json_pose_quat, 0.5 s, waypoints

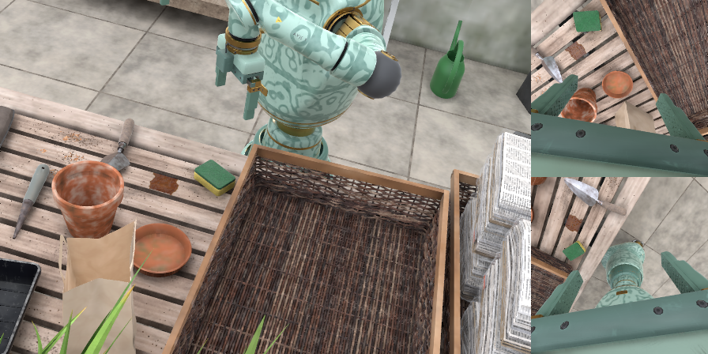R 471 -61 437, 0 0 -100, 0 -100 0, 110. L 465 331 394, 0 0 -100, 0 100 0, 110. Camera 1096 1272 1217, -46 -58 -67, -85 51 15
{"right": {"position": [0.471, -0.061, 0.437], "rotation": [0.000, 1.000, 0.000, 0.000], "gripper": 0.110}, "left": {"position": [0.465, 0.331, 0.394], "rotation": [0.000, 0.000, -1.000, 0.000], "gripper": 0.110}}

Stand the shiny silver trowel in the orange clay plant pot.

{"left": {"position": [0.468, 0.316, 0.381], "rotation": [0.002, -0.044, -0.999, -0.004], "gripper": 0.106}}
